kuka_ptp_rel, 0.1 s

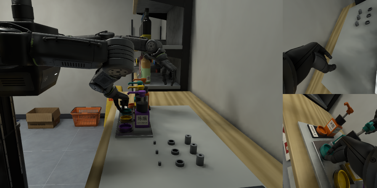R joints 87 -2 -115 110 28 -68 102, 393 161 906, 13 10 -99, 83 53 17, 0, tips 14 33 104, 15 43 106, 5 38 53, -9 36 47, -18 35 43. L joints 100 43 -105 82 102 -46 -6, 624 172 1033, 0 0 -100, -74 67 0, 11, tips 13 -22 104, 13 -56 106, 6 -36 62, -8 -34 56, -18 -33 50. Torso joints 749. Base. Camera 379 -780 1217, 11 96 -24, 99 -11 0

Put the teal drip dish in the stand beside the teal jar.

R: PTP_REL {A1 0.10, A2 0.33, A3 0.00, A4 0.05, A5 0.01, A6 0.26, A7 -0.16}
L: GRIP(11.4)
